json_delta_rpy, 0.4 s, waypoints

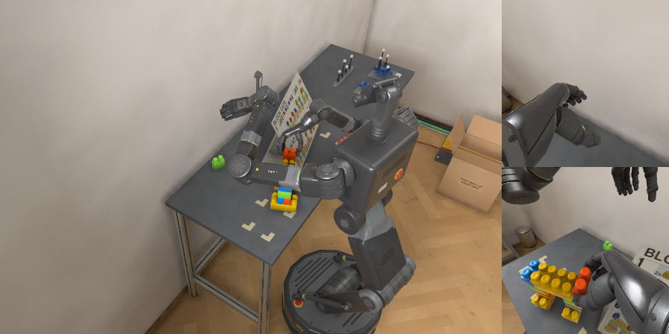R 338 49 198, -32 42 -85, 80 60 0, 50, tips 15 13 124, 21 78 125, 4 79 126, -12 71 122, -28 73 109. L 592 130 332, 53 -30 -80, -52 -85 -3, 80, tips 16 1 125, 21 -94 126, 4 -94 126, -13 -95 121, -27 -92 108. Base. Camera -540 1123 1540, 50 -48 -72, -69 -72 0

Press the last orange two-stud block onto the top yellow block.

{"right": {"position": {"x": 0.1, "y": -1.4, "z": -14.0}, "rotation": {"roll": 0.0, "pitch": -0.4, "yaw": 0.0}, "grip": 0.37, "thumb": {"thumb_x": 1.0, "thumb_y": 21.8, "thumb_z": -4.0}, "index": {"index_x": -0.6, "index_y": -12.4, "index_z": -1.9}, "middle": {"middle_x": 0.0, "middle_y": -8.7, "middle_z": -1.8}, "ring": {"ring_x": 0.0, "ring_y": 0.6, "ring_z": 0.0}, "little": {"little_x": 0.0, "little_y": -0.2, "little_z": 0.0}}, "left": {"position": {"x": 0.3, "y": -0.3, "z": -0.1}, "rotation": {"roll": 0.1, "pitch": 0.0, "yaw": 0.0}, "thumb": {"thumb_x": 0.2, "thumb_y": 0.1, "thumb_z": 0.0}, "index": {"index_x": 0.0, "index_y": -0.2, "index_z": 0.0}, "middle": {"middle_x": 0.0, "middle_y": 0.4, "middle_z": -0.1}, "little": {"little_x": -1.0, "little_y": -3.4, "little_z": -1.7}}, "base": {"forward": -0.2, "left": 0.2, "turn_left": 0.0}}
